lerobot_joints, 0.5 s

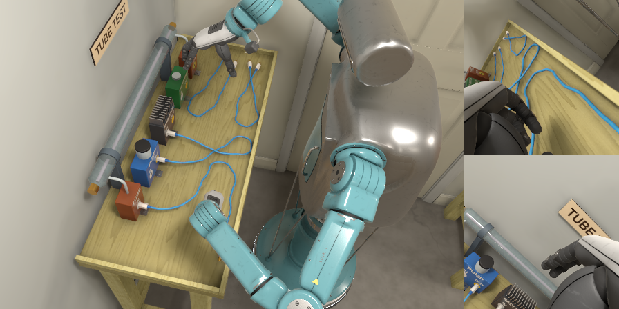R joints 132 8 -84 90 -91 96 -98, 443 32 417, 0 0 -100, 100 0 0, 96, tips 15 -12 123, 21 106 124, 4 106 125. L joints 26 65 -28 119 91 -66 -62, 393 256 71, 23 1 -97, 2 100 1, 15, tips 17 -26 106, 17 -68 108, 7 -44 74. Torso joints 328. Base. Camera 267 761 1108, 8 -57 -81, -98 -21 5
{"right_j1.pos": 132.3, "right_j2.pos": 7.7, "right_j3.pos": -83.7, "right_j4.pos": 89.6, "right_j5.pos": -90.9, "right_j6.pos": 96.1, "right_j7.pos": -98.2, "right_grip.pos": 100, "right_thumb_x.pos": 15.0, "right_thumb_y.pos": -12.0, "right_thumb_z.pos": 123.1, "right_index_x.pos": 21.2, "right_index_y.pos": 105.6, "right_index_z.pos": 124.3, "right_middle_x.pos": 4.0, "right_middle_y.pos": 106.3, "right_middle_z.pos": 125.3, "left_j1.pos": 26.3, "left_j2.pos": 65.5, "left_j3.pos": -27.7, "left_j4.pos": 119.4, "left_j5.pos": 90.6, "left_j6.pos": -65.5, "left_j7.pos": -61.7, "left_grip.pos": 16, "left_thumb_x.pos": 17.0, "left_thumb_y.pos": -26.0, "left_thumb_z.pos": 106.1, "left_index_x.pos": 17.1, "left_index_y.pos": -68.2, "left_index_z.pos": 107.8, "left_middle_x.pos": 6.5, "left_middle_y.pos": -43.9, "left_middle_z.pos": 74.2, "t1.pos": 327.6, "forward.pos": 0.0, "left.pos": 0.0, "turn_left.pos": 0.0}

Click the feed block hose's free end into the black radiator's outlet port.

{"right_j1.pos": 132.4, "right_j2.pos": 7.7, "right_j3.pos": -83.7, "right_j4.pos": 89.6, "right_j5.pos": -91.0, "right_j6.pos": 96.1, "right_j7.pos": -98.2, "right_grip.pos": 100, "right_thumb_x.pos": 15.0, "right_thumb_y.pos": -12.0, "right_thumb_z.pos": 123.1, "right_index_x.pos": 21.2, "right_index_y.pos": 105.6, "right_index_z.pos": 124.3, "right_middle_x.pos": 4.0, "right_middle_y.pos": 106.3, "right_middle_z.pos": 125.3, "left_j1.pos": 15.4, "left_j2.pos": 72.9, "left_j3.pos": -27.0, "left_j4.pos": 125.6, "left_j5.pos": 93.1, "left_j6.pos": -59.5, "left_j7.pos": -58.2, "left_grip.pos": 16, "left_thumb_x.pos": 16.8, "left_thumb_y.pos": -25.9, "left_thumb_z.pos": 106.2, "left_index_x.pos": 17.0, "left_index_y.pos": -68.1, "left_index_z.pos": 107.8, "left_middle_x.pos": 6.5, "left_middle_y.pos": -43.9, "left_middle_z.pos": 74.4, "t1.pos": 327.6, "forward.pos": 0.1, "left.pos": 0.0, "turn_left.pos": 0.0}
